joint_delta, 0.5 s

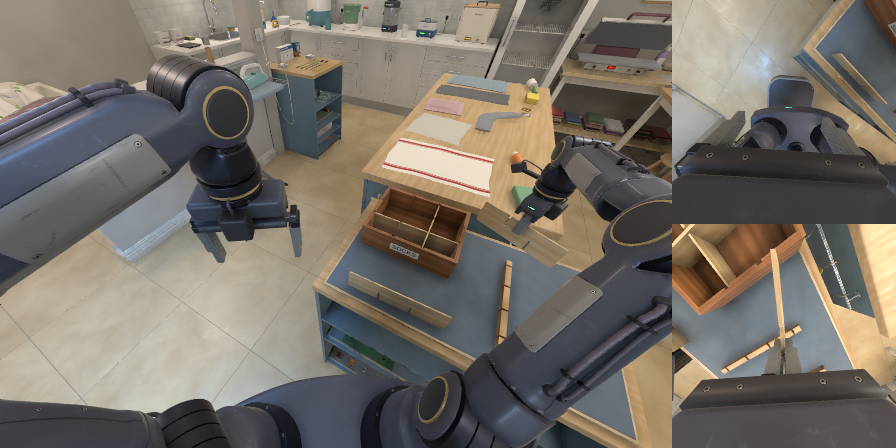R joints 37 25 7 66 -20 79 -58, 441 -540 179, 0 0 -100, 47 -88 0, 3. L joints -48 3 -3 91 -14 100 44, 295 91 355, 0 0 -100, 0 -100 0, 110. Torso joints 512. Base. Camera 51 -9 666, 68 -6 -73, -9 -100 0

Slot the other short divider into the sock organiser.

R337536470511491497907497 L500499500501500500500500 B500500500
